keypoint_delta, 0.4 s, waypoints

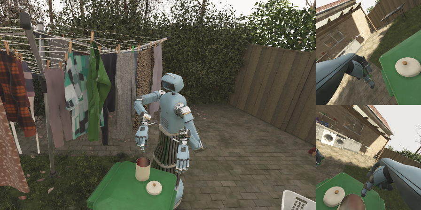R -25 790 1044, 17 96 -22, -18 -19 -96, 29, tips 17 52 128, 16 126 128, 6 69 82, -9 63 72, -21 60 62. L 219 888 977, 0 100 0, 13 0 99, 39, tips 16 -62 127, 25 -117 127, 7 -117 128, -11 -118 123, -27 -121 106. Camera 1942, 3 40 92, 100 -8 0

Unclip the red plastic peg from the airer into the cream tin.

done
